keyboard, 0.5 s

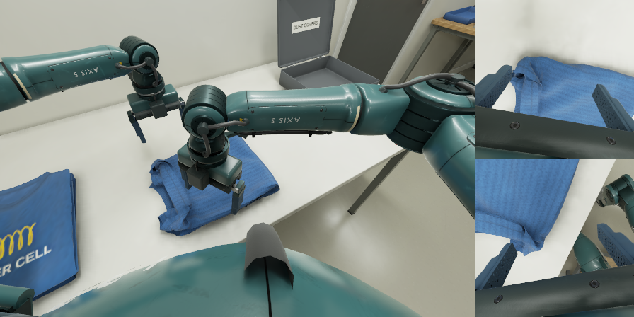R -56 392 240, -5 100 -5, 86 2 -50, 110. L -207 396 452, -1 100 1, 87 1 49, 110. Base. Head 6 49. Camera 1323, 0 75 66, 100 0 0

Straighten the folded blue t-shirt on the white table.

R> d8 f1 w5 k2 e19 j1 L> d19 f1 w15 k1 l1
